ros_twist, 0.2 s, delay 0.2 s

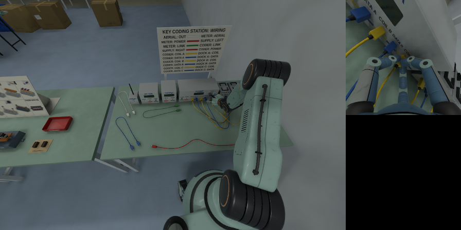R 612 -240 52, 80 1 -59, 19 -95 24, 4, tips 0 -15 145, 1 0 138, -13 7 145. Base. Head -11 56. Camera 38 197 767, 54 -11 -83, -19 -98 0

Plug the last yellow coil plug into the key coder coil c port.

twist: {linear: {x: -0.008, y: 0.003, z: 0.001}, angular: {x: 0.00, y: 0.00, z: 0.00}}
gripper: {position: 0.014}
thumb: {thumb_x: 0.000, thumb_y: 0.000, thumb_z: 0.000}
index: {index_x: 0.000, index_y: 0.000, index_z: 0.000}
middle: {middle_x: 0.000, middle_y: 0.000, middle_z: 0.000}
cmd_vel: {linear: {x: 0.000, y: 0.000}, angular: {z: 0.00}}
head: {pan: 0.00, tilt: 0.00}
